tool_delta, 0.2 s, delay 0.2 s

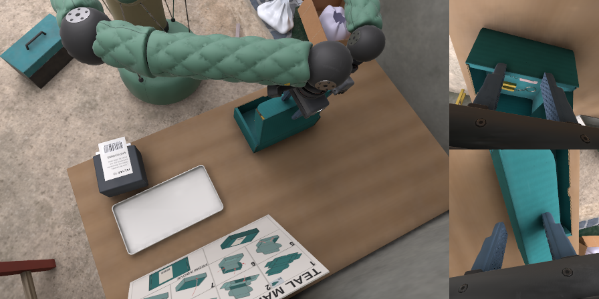R 188 653 349, -7 99 12, -45 -14 88, 45. L 286 774 451, -42 88 -22, 46 0 -89, 44. Base. Camera 849, 2 94 33, 100 -2 0

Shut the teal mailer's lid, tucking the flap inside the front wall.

R500544537522500500499 L507499513500501500501 B500500500
